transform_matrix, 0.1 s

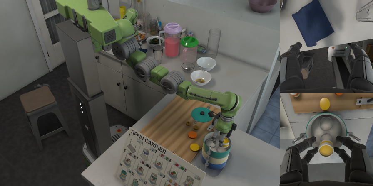R 204 -814 194, 0 0 -100, 98 19 0, 52, tips 19 -34 147, 18 34 146, -18 28 149, -18 -30 149. L 459 263 151, 0 0 -100, 0 -100 0, 126, tips 18 74 147, 18 -74 147, -18 -74 147, -18 74 147. Base. Camera -592 -1260 1253, 44 61 -66, 79 -61 -5
right matrix: -0.191 0.982 0.001 0.204 0.982 0.191 -0.002 -0.814 -0.002 0.000 -1.000 0.194; gripper: 0.052; thumb: 0.019 -0.034 0.147; index: 0.018 0.034 0.146; middle: -0.018 0.028 0.149; ring: -0.018 -0.030 0.149
left matrix: 1.000 0.000 0.000 0.459 0.000 -1.000 0.002 0.263 0.000 -0.002 -1.000 0.151; gripper: 0.126; thumb: 0.018 0.074 0.147; index: 0.018 -0.074 0.147; middle: -0.018 -0.074 0.147; ring: -0.018 0.074 0.147
base: 0.000 0.000 0.000

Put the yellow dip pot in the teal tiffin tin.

right matrix: -0.191 0.981 0.001 0.204 0.981 0.191 -0.002 -0.813 -0.002 0.000 -1.000 0.186; gripper: 0.053; index: 0.018 0.034 0.147; middle: -0.018 0.024 0.148; ring: -0.018 -0.026 0.149
left matrix: 1.000 0.000 0.000 0.459 0.000 -1.000 0.001 0.263 0.000 -0.001 -1.000 0.151
